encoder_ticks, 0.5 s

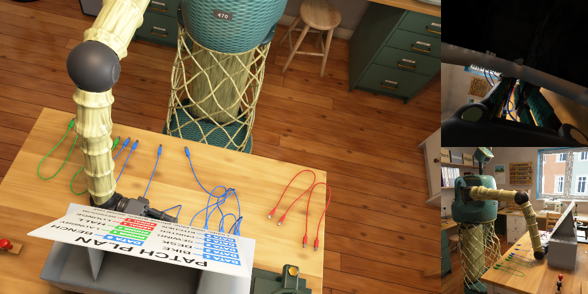R joints 92 2 1 77 -84 88 104, 780 -18 60, 15 99 0, 0 0 -100, 11. Torso joints 789. Base. Camera 1090 76 1146, -50 1 -86, -19 98 12
3092,2076,2054,2928,1091,3048,3234,11,789,0,0,2048

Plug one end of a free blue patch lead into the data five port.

3095,2077,2056,2937,1098,3045,3227,30,789,0,0,2048
